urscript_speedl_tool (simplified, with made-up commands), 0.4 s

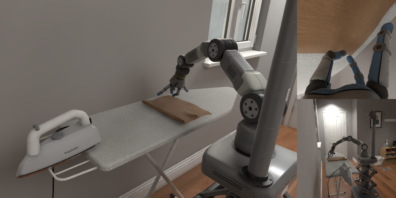R 155 451 1260, -18 90 40, -36 -44 82, 6, tips 0 -10 123, 92 0 112, 0 10 123, -92 0 112. Camera 1361, 1 36 93, 100 -4 0

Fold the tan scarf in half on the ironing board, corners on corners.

speedl(in_tool([0.001, -0.003, 0.004, 0.00, 0.00, 0.00]), a=5)
rq_move(242)
set_thumb([0.000, 0.000, 0.000])
set_index([0.000, 0.000, 0.000])
set_middle([0.000, 0.000, 0.000])
set_ring([0.000, 0.000, 0.000])
